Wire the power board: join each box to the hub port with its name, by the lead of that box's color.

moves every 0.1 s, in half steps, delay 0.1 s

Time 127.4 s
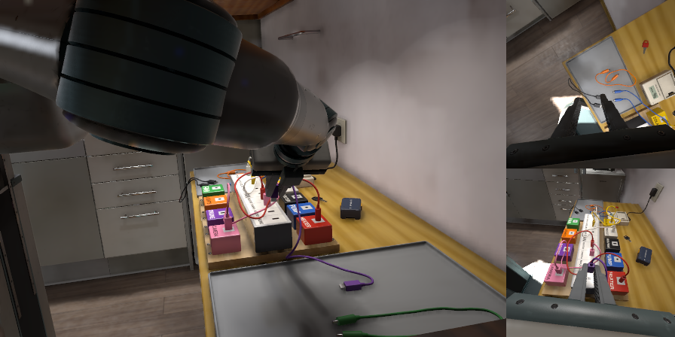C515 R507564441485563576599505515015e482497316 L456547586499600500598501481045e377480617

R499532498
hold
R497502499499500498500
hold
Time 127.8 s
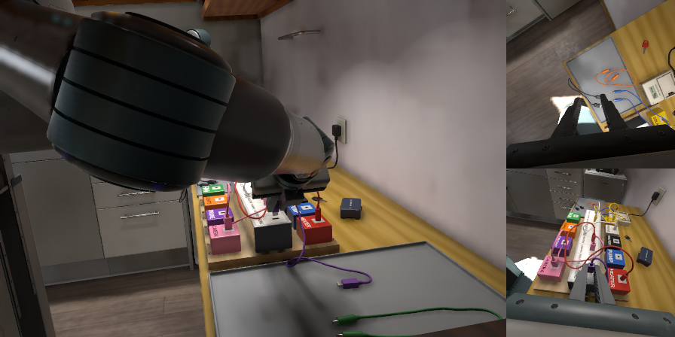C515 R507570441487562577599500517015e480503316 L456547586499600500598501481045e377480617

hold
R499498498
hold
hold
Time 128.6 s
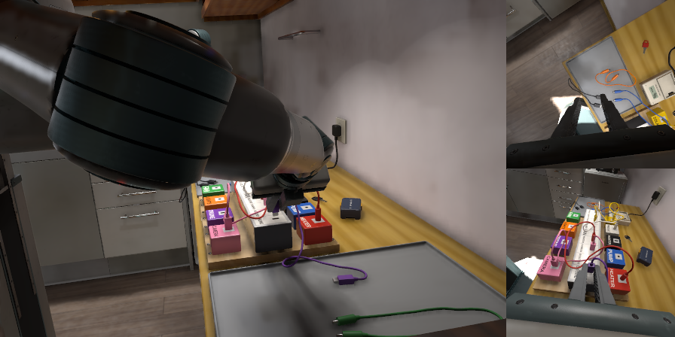C515 R507570441487562577599499517015e480503316 L456547586499600500598501481045e377480617

hold
hold
hold
hold
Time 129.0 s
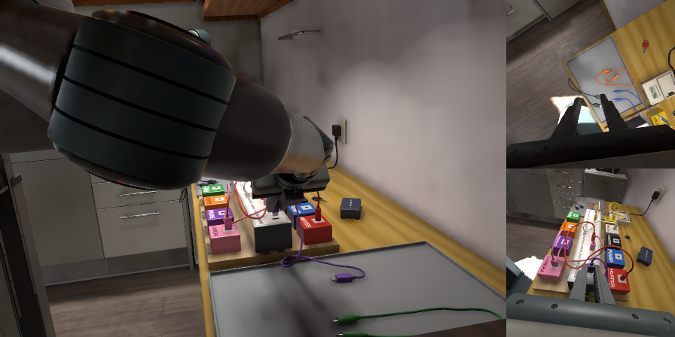C515 R507570441487562577599499517015e480503316 L456547586499600500598501481045e377480617

hold
hold
hold
hold
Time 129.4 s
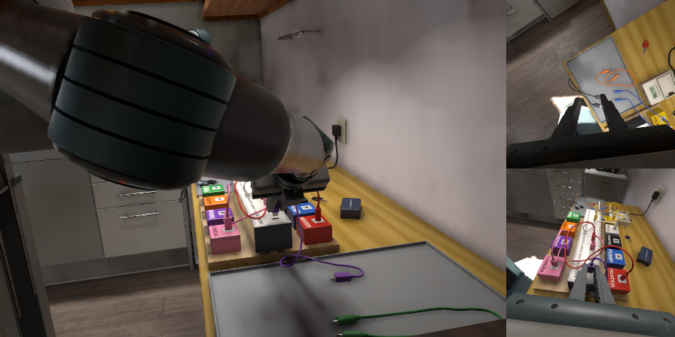C515 R507570441487562577599499517015e480503316 L456547586499600500598501481045e377480617

hold
R497504499502502499500
R497510499504502500500
R497516499
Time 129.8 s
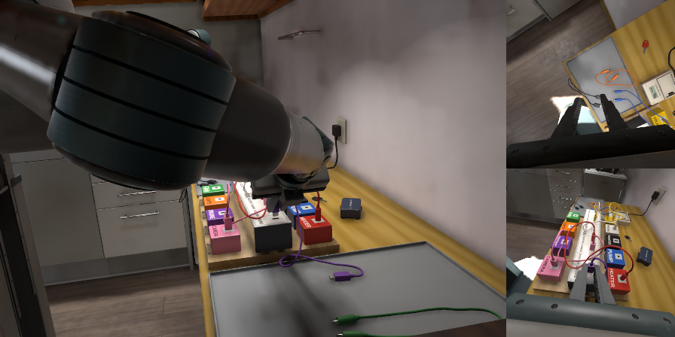C515 R507571441488562577599499516015e480503316 L456547586499600500598501481045e377480617

R499516498
R499516498
R497516499
hold
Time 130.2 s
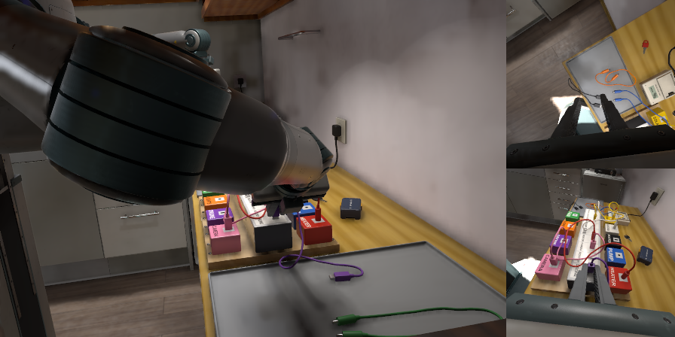C515 R507573441488560579599499516015e479505316 L456547586500600500598500481045e377480617

hold
hold
R497512499
R497512499
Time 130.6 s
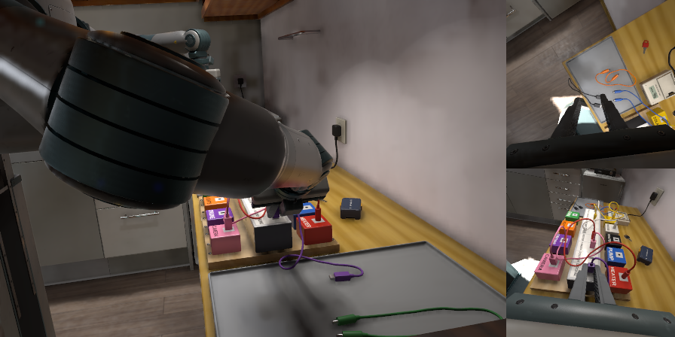C515 R507573441488560579599499516015e479506316 L456547586500600500598501481045e377480617

R497514499
R497514499
R497516499
R497516499
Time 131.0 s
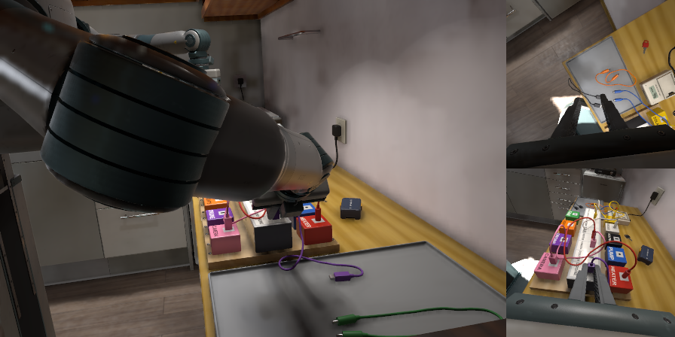C515 R507574441488560579599499516015e479506316 L456547586500600500598501481045e377480617

hold
hold
R497512499
R497506499
R497502499e510486506
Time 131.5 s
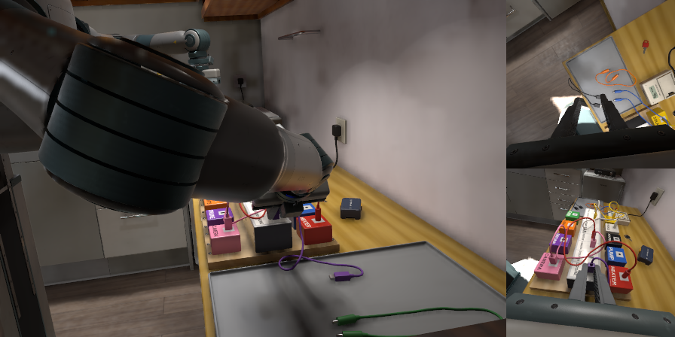C515 R507574441488560579599499516015e479507316 L456547586500600500598500481045e378480617

R497496499e509484504
Re507488503
hold
hold
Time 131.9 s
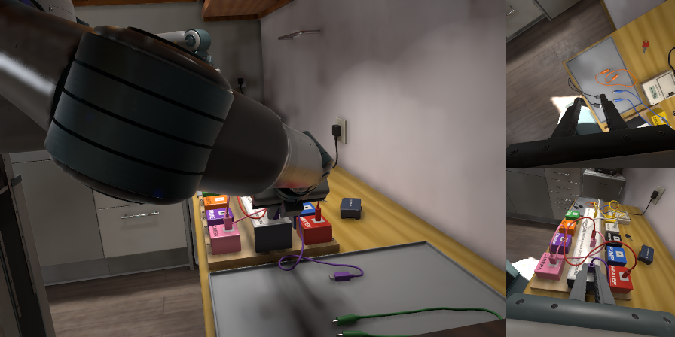C515 R507574441488561579599499516015e479505316 L456547586499600500598501481045e377480617

hold
hold
R497496499500500500513
hold
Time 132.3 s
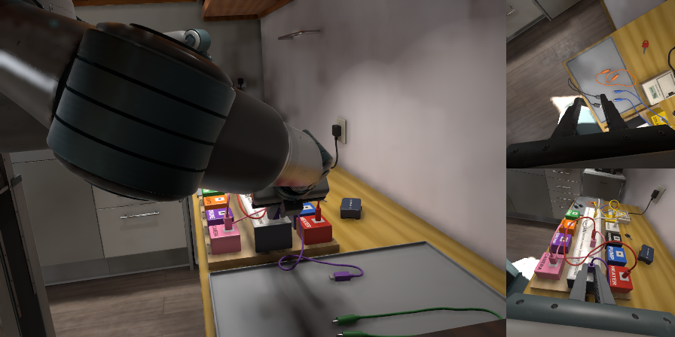C515 R507574441488561578599499516015e480505316 L456547586499600500598501481045e377480617

hold
hold
hold
hold
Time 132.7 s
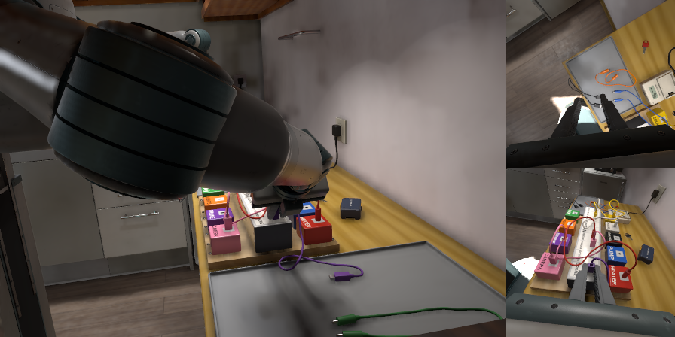C515 R507574441488561578599499516017e480504316 L456547586499600500598501481045e377480617

hold
hold
hold
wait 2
R501478478
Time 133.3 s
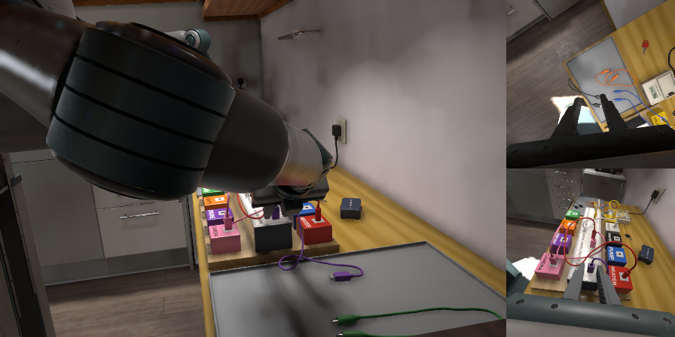C515 R507574441488561578599499516028e480504316 L456547586499600500598501481045e377480617

R504456460
R508434439
R507422433498500504500
R506410440492506514500
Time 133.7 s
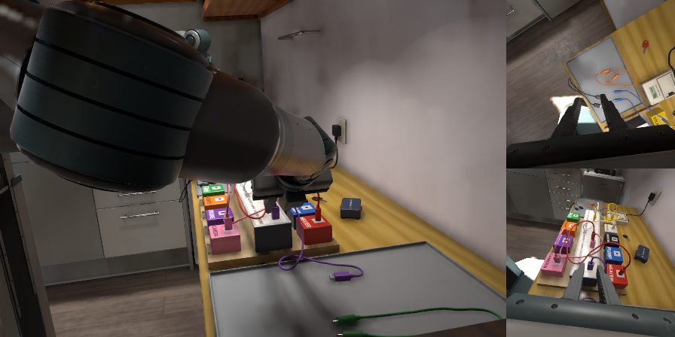C515 R508567435488561578599499516028e476502313 L456547586499600500598501481045e377480617

R505402453482512529500
R509410469475518543500e518436503
R514430477467522550500e540438525
R523462477463526555500
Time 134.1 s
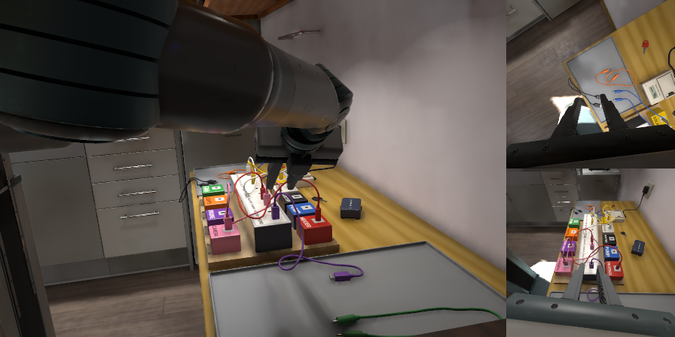C515 R509553428483566573598516508028e474493308 L456547586499600500598501481045e377480617

R531490474460528554500
R537508468459530552500
R541518466458530551500
R542520465455530550500
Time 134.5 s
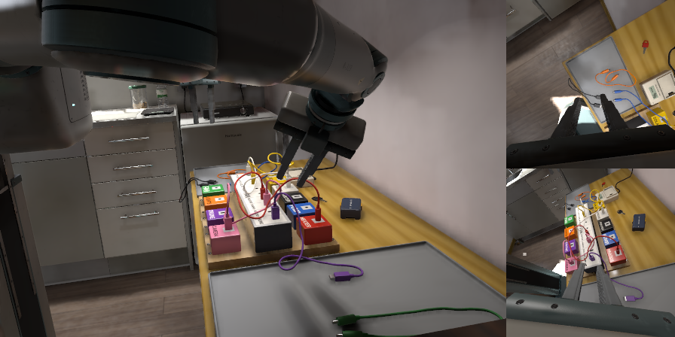C515 R514551424473574561589544486028e481486314 L456547586499600500598501481045e377481617

R542522465454532548500
R543522467452532545500e561474571
R543522467451532543500
R543522467450532541500
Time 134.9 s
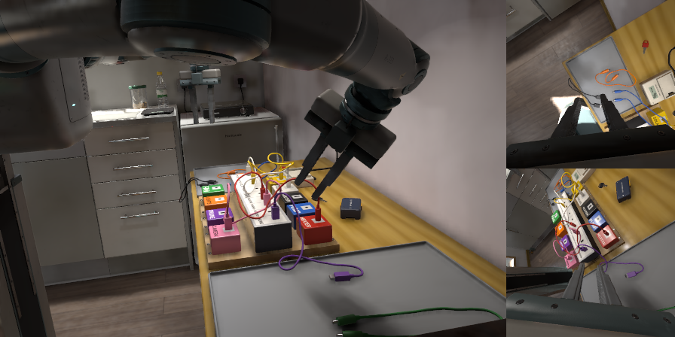C515 R522555418461579548570559459028e490484324 L456547586499600500598501481045e377481617

R542522465449534540500
R539528467445534537500
R536534471444534536505
R530544475443534534500
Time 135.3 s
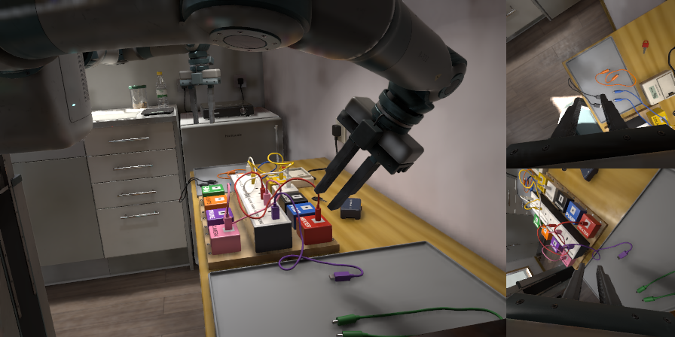C515 R529559413450580533546556431031e499481336 L456547586499600500598501481045e377481617

R524554478442534532504
R518566483443532529500e547530609
R513574487442532528506
R507586491440530524500
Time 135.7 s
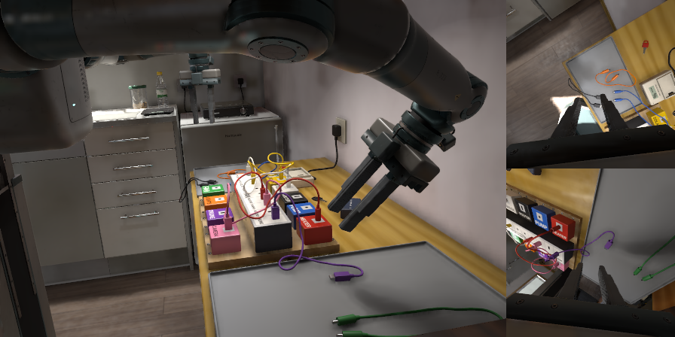C515 R533568410440578518522537410043e506484351 L456547586500600500598501481045e377481617

R501592495439530523503
R498586497446526518500
R498570497455522515500
R498544497470512509500
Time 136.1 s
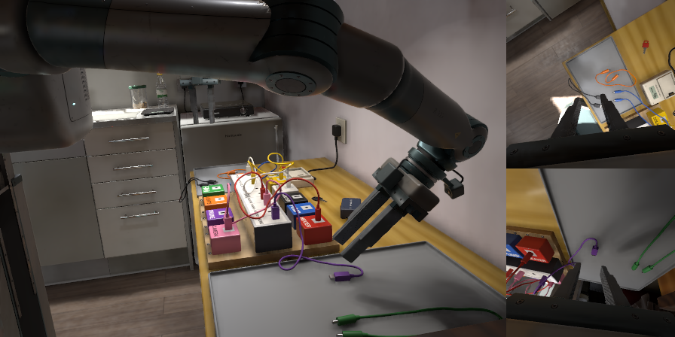C515 R534582409432573504503508400046e511493370 L456547586499600500598501481045e377480617

hold
hold
hold
hold
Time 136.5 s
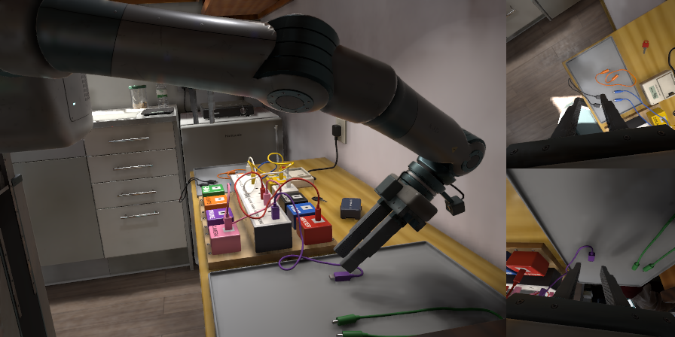C515 R534586409430571499499498400046e512499378 L456547586500600500598501481045e377480617

hold
R497516499502498503479
R497530499503494505500
R496540500
R497538499
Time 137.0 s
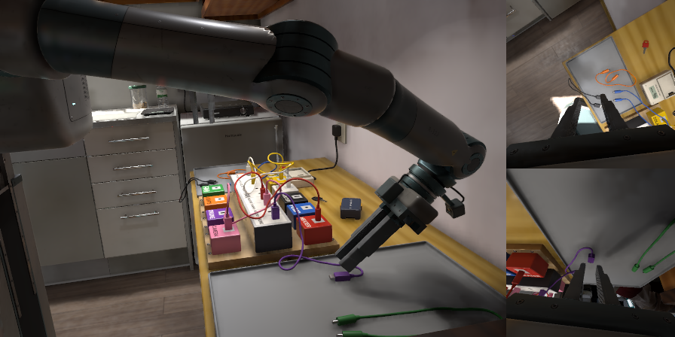C515 R534588409429570499500498400025e512502380 L456547586500600500598500481045e377480617

R497526499
hold
hold
hold
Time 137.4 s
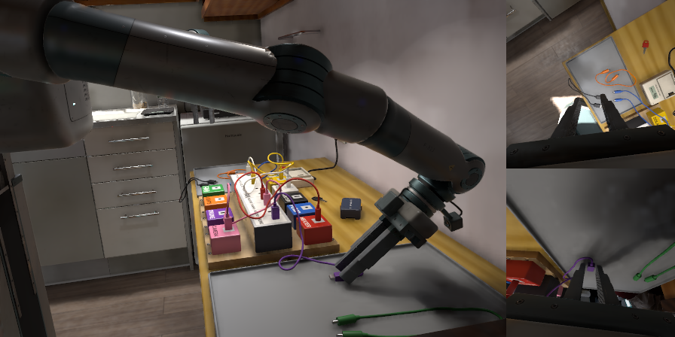C515 R534593410428570498502499400025e511507385 L456547586499600500598501481045e377480617

R496498498500500500476
hold
hold
hold
